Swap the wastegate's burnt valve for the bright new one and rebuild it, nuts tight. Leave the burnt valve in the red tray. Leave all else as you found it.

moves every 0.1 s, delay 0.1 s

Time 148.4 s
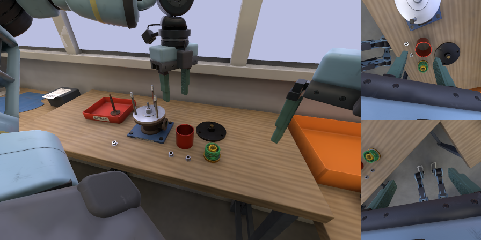C535 R549540284499600500569501428110e587504219 L500549341500600499575501566060e425491324

L536525478500498500504e530508515
L534529479e530512516
L533531480500498499500e531513514
L529533482e530517514
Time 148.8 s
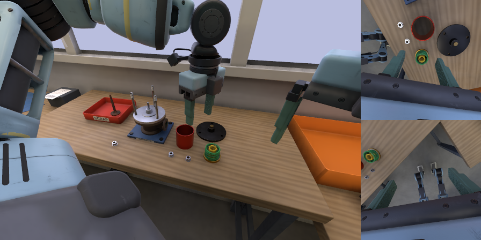C535 R549541284499600500569501428110e587504219 L515562331499600500573501569064e440496330

L524535485500498500500e527520514
L516533490e520520513
L509527494500499499500e512515509
L504515497500499499500
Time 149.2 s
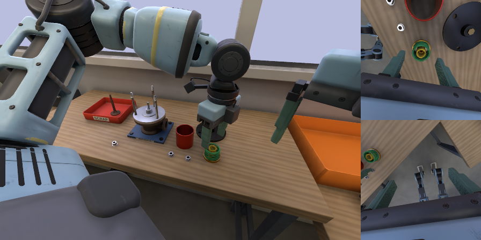C535 R549541284499600500569501428110e587504219 L523576326499600500571501570064e449504335

L501505499
hold
hold
L500512501
L500524502
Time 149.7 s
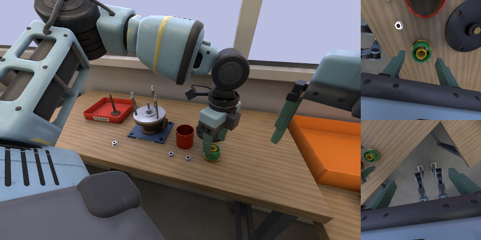C535 R549541284499600500569501428110e587504219 L523578326500600500571500571064e450505336

L500525501
L500520500
L500514500
L500509500
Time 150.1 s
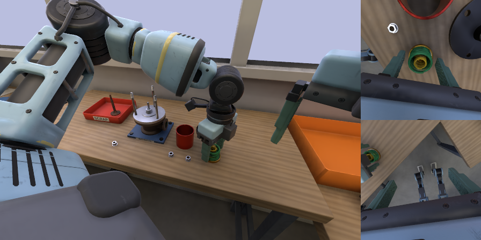C535 R549541284499600500569501428110e587504219 L523588326500600500571501570064e452508337

L500505500
L500502500
hold
L500500500500500500460
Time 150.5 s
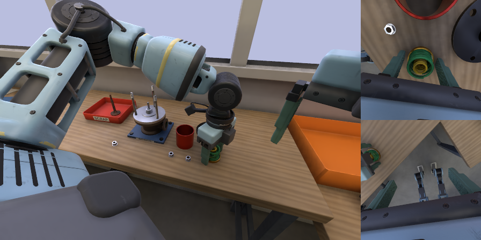C535 R549541284499600500569501428110e587504219 L523590326500600500571500570064e452508337

L500500500500500500460
L500500500500500500460
L500500500500500500490
L500500500500500500490
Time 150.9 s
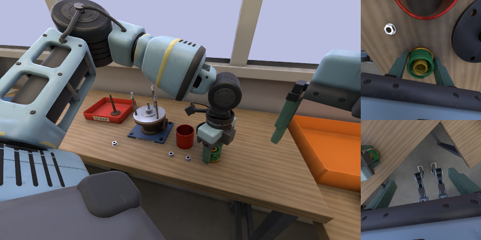C535 R549541284499600500569501428110e587504219 L523590326500600500571500570052e452508337

L500500500500500500490
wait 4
L500496500
L499490500
L497475502
L494462504e484490496
L487455508e478490495
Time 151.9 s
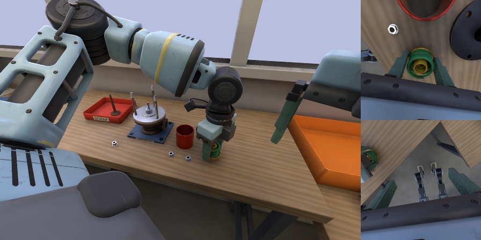C535 R549541284499600500569501428110e587504219 L522582327500600500571500570052e448505336

L480455512e473491495
L475457515e469494495
L471461518e468497495
L468466520e468501496
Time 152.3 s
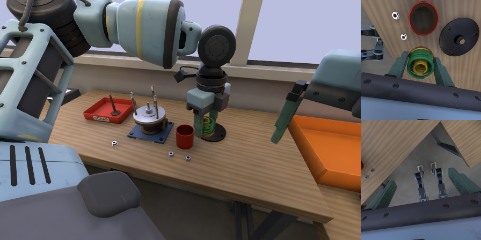C535 R549541284499600500569501428110e587504219 L513563333500600500571500570052e434502334

L466468521e468504497
L463471523
L461475524
L460479525
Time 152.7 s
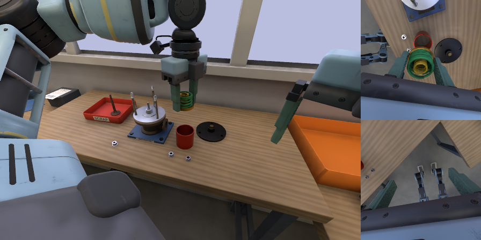C535 R549541284499600500569501428110e587504219 L497550342500600500571500570052e420505332

L459482526
L458488526
L460495525
L469506520
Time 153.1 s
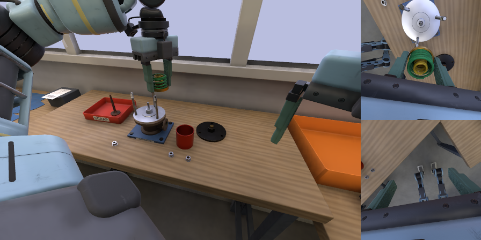C535 R549541284499600500569501428110e587504219 L479543354500600499571500570052e408512331

L480516514e485514498
L490522507
L497521502
L500513500
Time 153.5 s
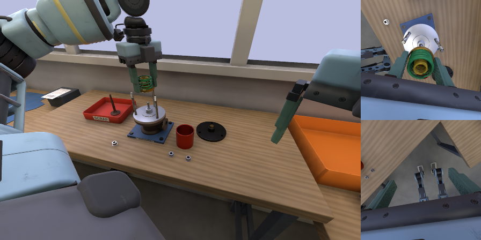C535 R549540284499600500569501428110e587504219 L472550358500600500571500570052e403517331

hold
hold
hold
L500511500
